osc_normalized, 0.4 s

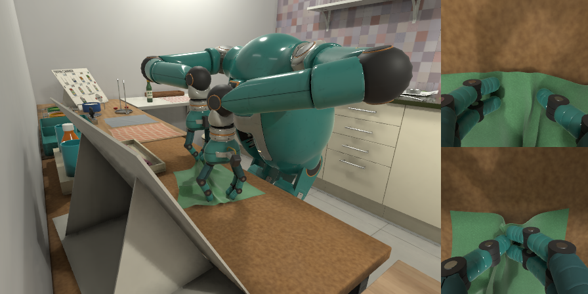R 348 76 851, -2 0 -100, -100 -1 2, 0, tips 0 -13 146, 12 -1 146, -12 -2 145. L 386 266 817, -1 0 -100, 98 -18 -1, 39, tips 0 33 146, 12 -24 147, -12 -22 146. Base. Camera 692 765 1138, -49 -81 -32, -86 51 1

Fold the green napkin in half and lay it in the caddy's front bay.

[0.000, 0.000, 0.000, 0.000, 0.000, 0.000, 1.00, 0.000, 0.000, 0.000, 0.000, 0.000, 0.000, 0.000, 0.000, 0.000, -0.034, 0.001, 0.000, 0.000, 0.000, 0.000, 0.66, 0.000, 0.021, -0.004, 0.000, 0.033, -0.001, 0.000, 0.041, 0.000, 0.000, 0.000, 0.000]
